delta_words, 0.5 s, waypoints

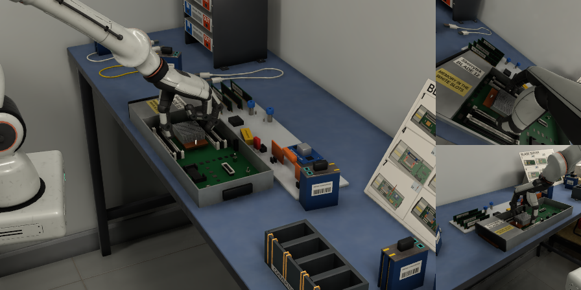R -95 877 1638, 2 100 2, 91 -2 42, 80, tips 21 16 177, 34 117 178, 9 117 178, -14 57 94, -30 55 85. Base. Camera 1805, -1 49 87, 100 2 0

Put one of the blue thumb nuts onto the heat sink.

R up 7 close 18t500511500i500489500m500489500l500500500
